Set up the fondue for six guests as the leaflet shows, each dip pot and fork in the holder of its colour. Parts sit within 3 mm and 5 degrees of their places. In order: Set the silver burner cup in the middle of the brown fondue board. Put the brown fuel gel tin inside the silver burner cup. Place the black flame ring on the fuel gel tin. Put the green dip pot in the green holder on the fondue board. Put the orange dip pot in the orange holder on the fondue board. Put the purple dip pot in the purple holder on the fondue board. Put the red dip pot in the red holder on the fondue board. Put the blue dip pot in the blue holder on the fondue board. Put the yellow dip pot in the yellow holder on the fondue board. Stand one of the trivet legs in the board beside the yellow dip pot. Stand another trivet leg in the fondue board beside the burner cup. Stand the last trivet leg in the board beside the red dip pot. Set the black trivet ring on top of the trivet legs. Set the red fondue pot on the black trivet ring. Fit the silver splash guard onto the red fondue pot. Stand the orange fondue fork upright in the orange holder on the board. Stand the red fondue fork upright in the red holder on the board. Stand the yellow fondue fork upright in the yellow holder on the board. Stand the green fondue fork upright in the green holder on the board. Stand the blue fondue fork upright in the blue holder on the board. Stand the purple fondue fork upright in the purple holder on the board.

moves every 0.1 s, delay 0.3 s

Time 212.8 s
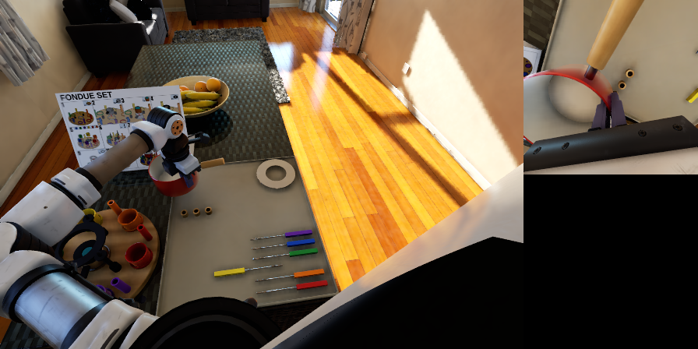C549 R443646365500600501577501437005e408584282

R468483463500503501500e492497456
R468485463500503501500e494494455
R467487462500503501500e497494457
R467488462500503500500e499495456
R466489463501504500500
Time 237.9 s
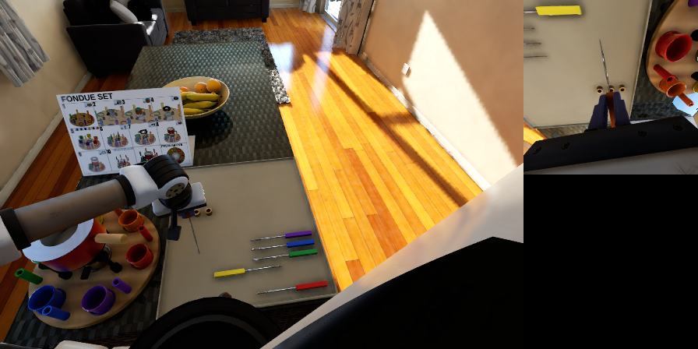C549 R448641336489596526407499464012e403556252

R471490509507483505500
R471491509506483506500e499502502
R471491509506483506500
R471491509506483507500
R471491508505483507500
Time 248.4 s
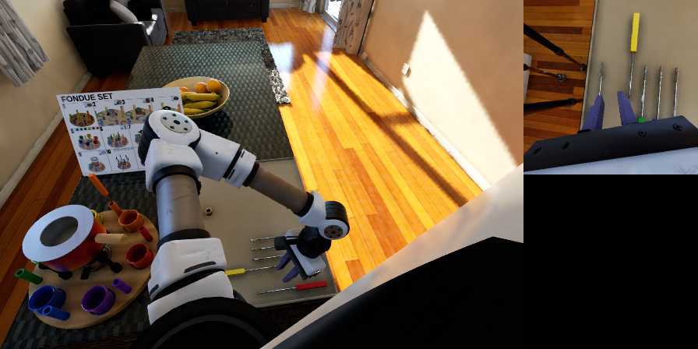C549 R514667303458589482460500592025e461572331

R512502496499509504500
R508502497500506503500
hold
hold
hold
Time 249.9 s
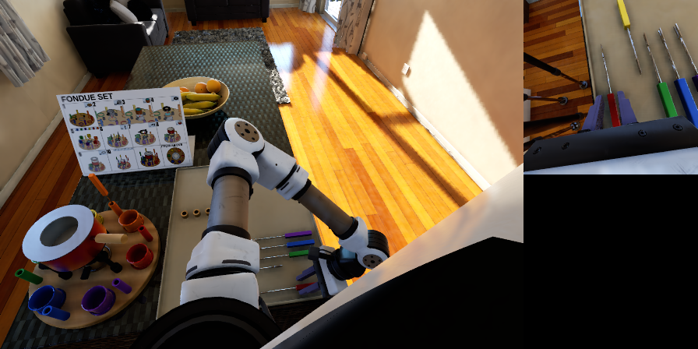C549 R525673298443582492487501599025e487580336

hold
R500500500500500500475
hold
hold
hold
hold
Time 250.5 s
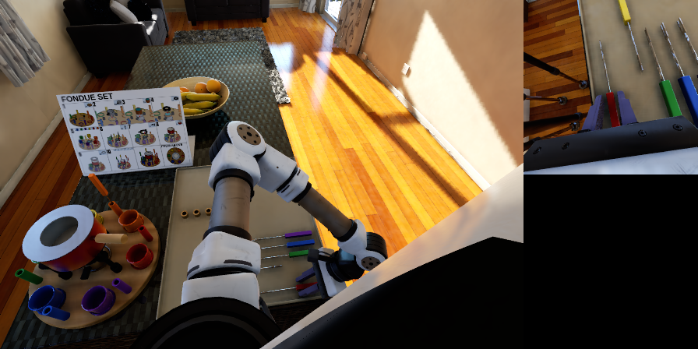C549 R525675298443582492487501599025e487582336

hold
R500491500500499499500
R499482501500498499500
R494479503500493497500
R490481506501488494500
R486483509502485493500
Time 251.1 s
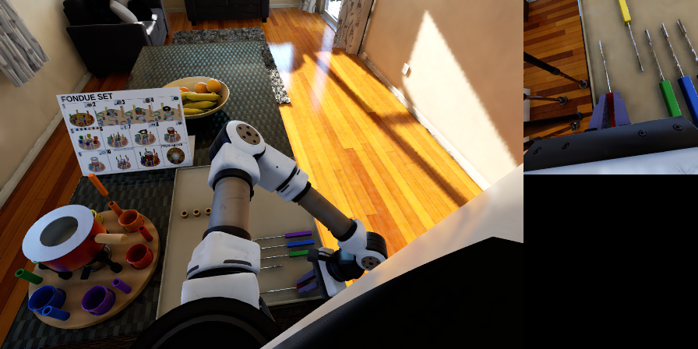C549 R525673298444582491487501599012e487581336

R485484510502483493500
R485486510503483492500
R484488511503483492500
R483489512504483493500
R482489512504483493500
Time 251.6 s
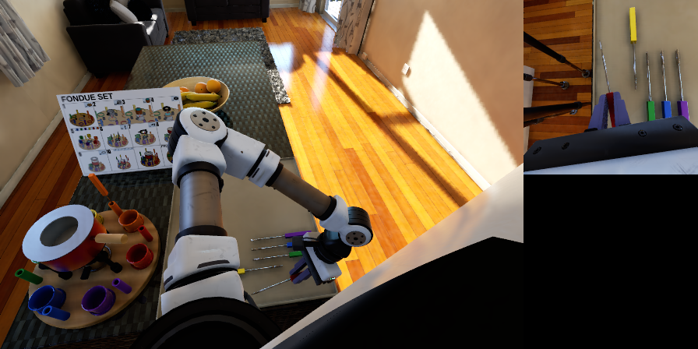C549 R520663301455588482465501594012e467572333

R482489512505483493500
R481489513506483494500
R480490513506482494500
R480491513506483494500
R479491513507483495500
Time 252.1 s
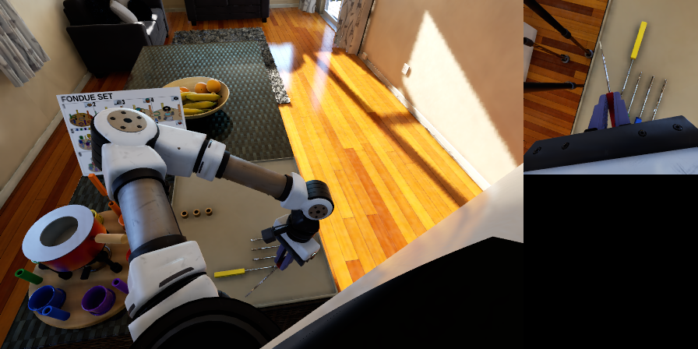C549 R510657308475594478437502578012e442564321

R478490513507483495500
R478490513507483496500
R477491513508483496500
R477492513508483497500
R476491512508483497500
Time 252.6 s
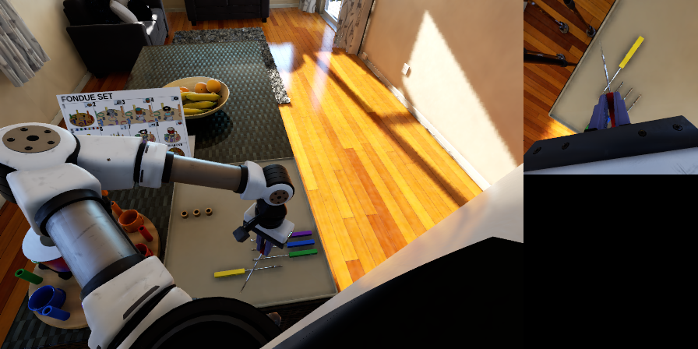C549 R499652315492599485415501553012e423559303

R476491512508483498500
R475491512508482499500
R475491511509482499500
R475492511509483499500
R475492510509483500500
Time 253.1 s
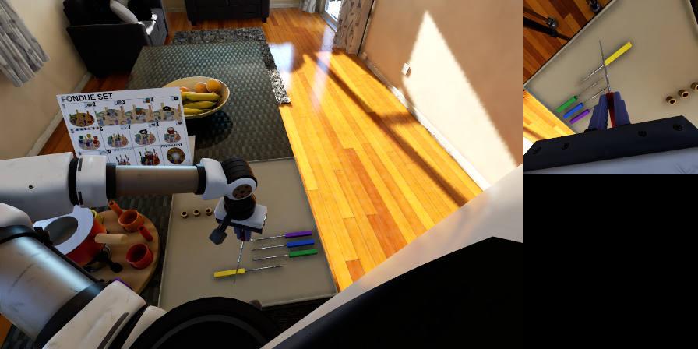C549 R486647322501600499403501524012e412554283

R476491510509483501500e493498474
R475491510508483501500e495498476
R475492509508483502500e496497479
R475492509509483503500e498496482
R476492508509483503500
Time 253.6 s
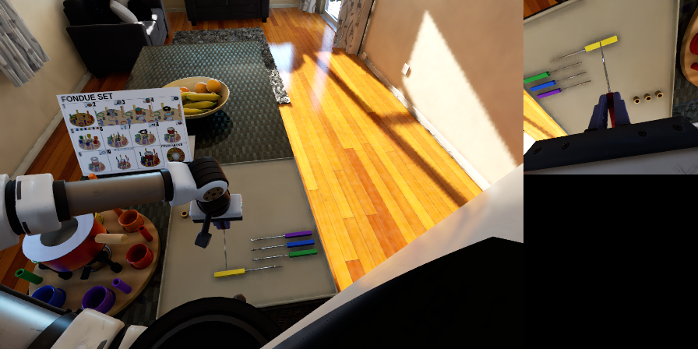C549 R473642328499599516400501491012e406552267

R475492508508483503500e497501485
R475491508507483504500e494514488
R476492507507483504500e495513491
R476492506508483505500e499504495
R477492505507483506500e500498500
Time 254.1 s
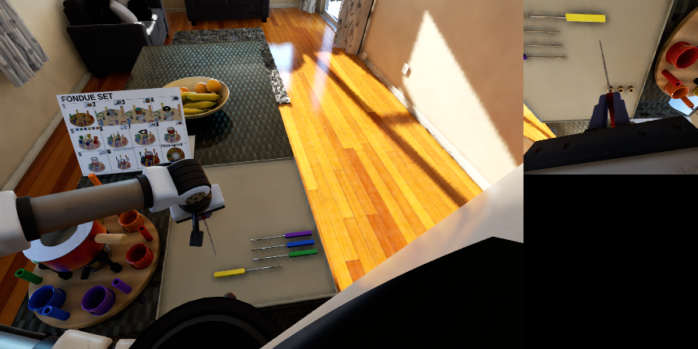C549 R459637333488595529409501459012e405550257

R478492504506482506500
R477492504506482506500
R477492503506483507500
R478492502505483507500
R478492502505483508500
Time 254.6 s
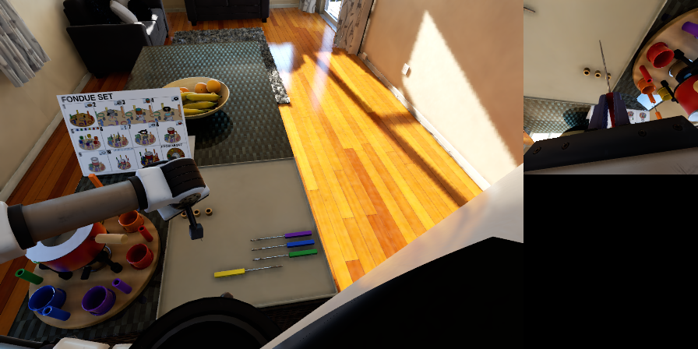C549 R446633336469589534427500432012e404553255

R479492501504483508500
R479493499504483508500
R479493498503483508500
R479493498503483508500
R479493497502483509500
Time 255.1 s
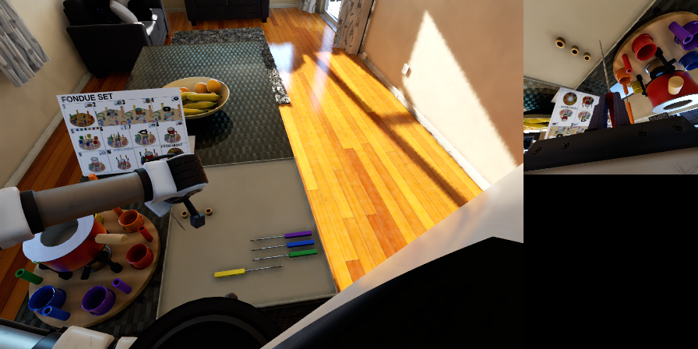C549 R434629337447580528452500412012e405551260

R479493496502483509500
R480494496501483509500e507495518
R481495495501483508500e507496517
R483496495500484508500
R486497495500487507500
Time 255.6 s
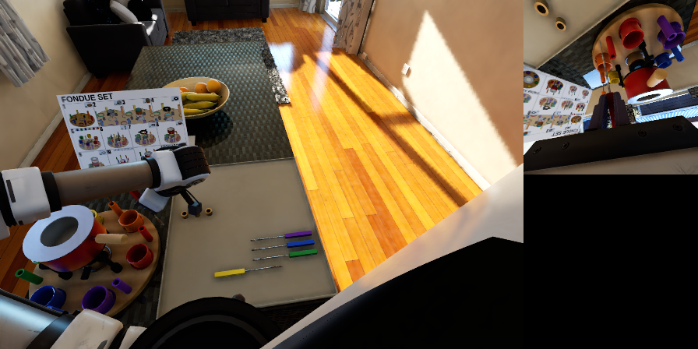C549 R424625336430570514480499402012e407549268

R490500496500491505500
R493502497499494503500
R497502499
hold
hold
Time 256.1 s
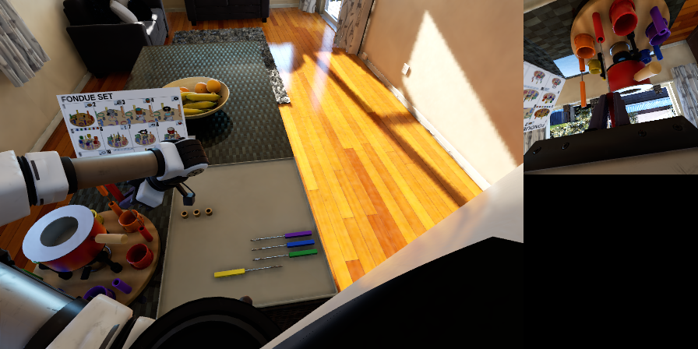C549 R414623333419558492509500400012e410549275

R500500500
hold
R499502500
R498503500500499500500
R498504500
R499507500
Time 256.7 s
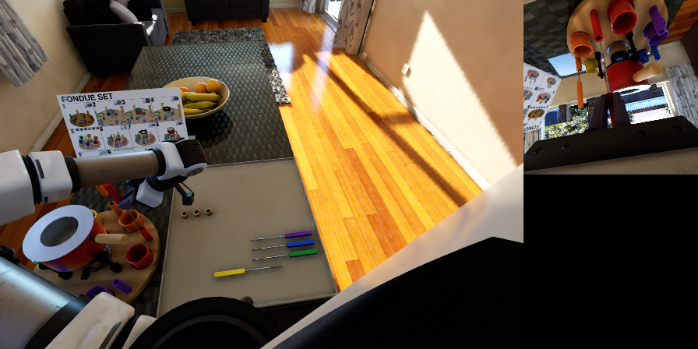C549 R413624333419557490512499401012e410549276

R500515500
R500523501
R500526502499500500500e502510512
R500527503498500499500e505504515
R500526503498500499500e504507514
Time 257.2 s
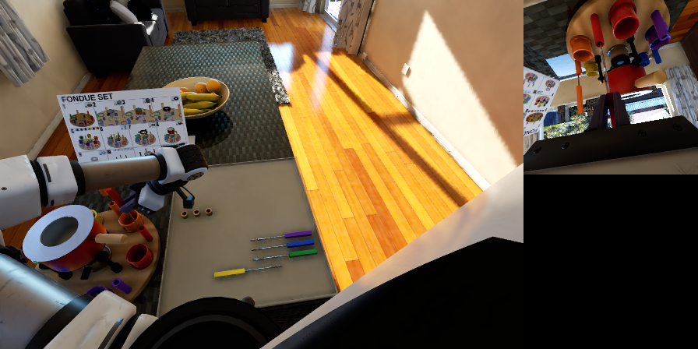C549 R413629333419557489513499401012e410552277

R500525503498500499500
R500517503
R500507501
R500501500
hold
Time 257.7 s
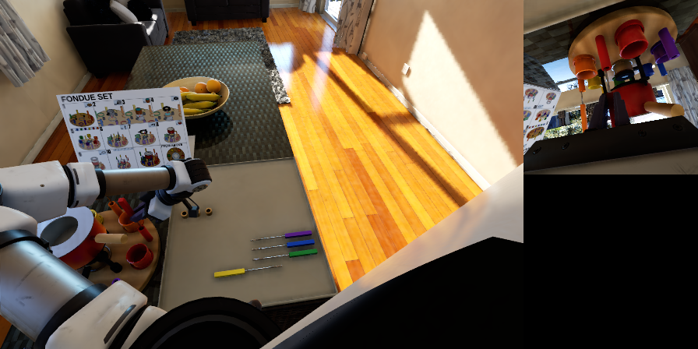C549 R412643334419558487513495401012e411558284

hold
R500501500500500500513
hold
hold
hold
hold
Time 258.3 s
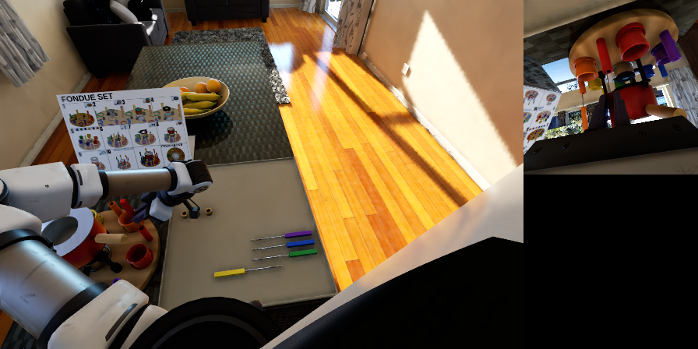C549 R413644334419558487513495401013e411559285

hold
R507495501
R517490502500500499500
R529489501500500496500e510486512
R539492499501500492500e511484512
R548500496502500487500
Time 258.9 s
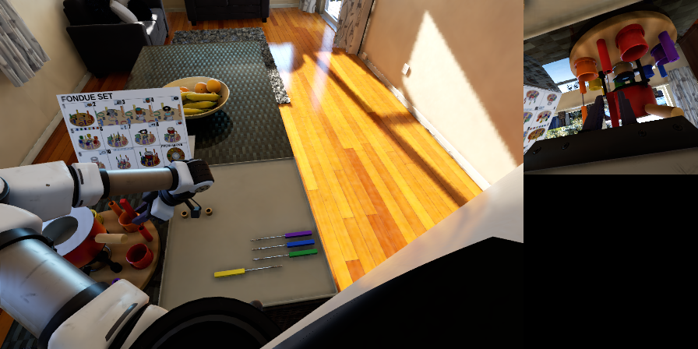C549 R415643335419558487513495401025e412559286

R554507493502500483500
R555510492502500481500
R554511492502499481500
R554512491502499480500
R554512491502500480500
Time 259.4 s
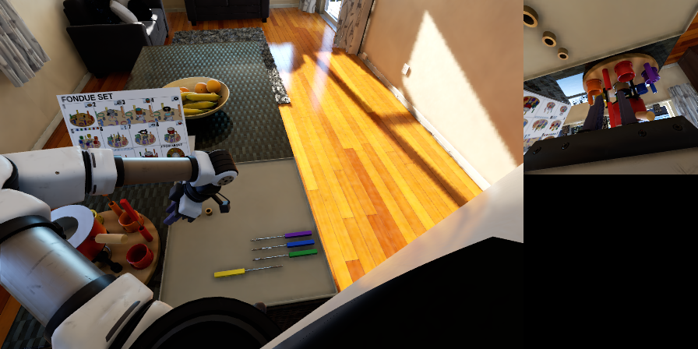C549 R439642333434574489511496401025e415556290

R553511491502500480500
R552511492502499480500e496528500
R552511492502499481500
R552511492503499481500
R546510492503499483500
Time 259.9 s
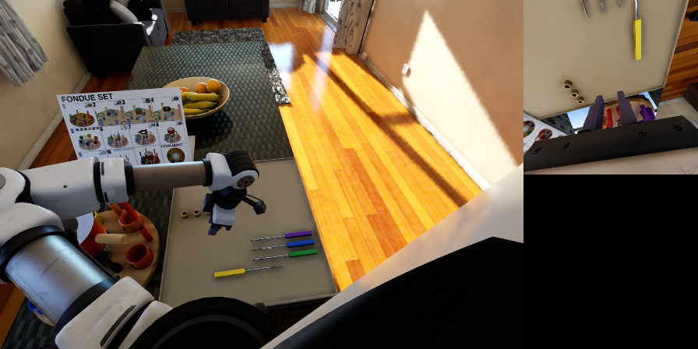C549 R468648328465593492510495401025e413565291

R538508494502500485500
R528506496501500489500
R519504497501500493500
R510502498501500496500
hold
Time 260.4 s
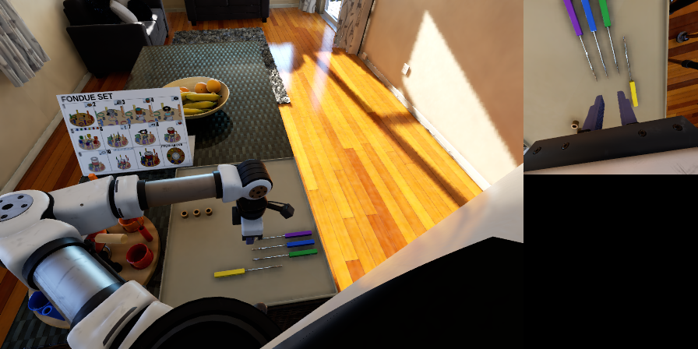C549 R492653324495600496510496401025e413579292

hold
hold
hold
B500503500
B500507500
B499512500
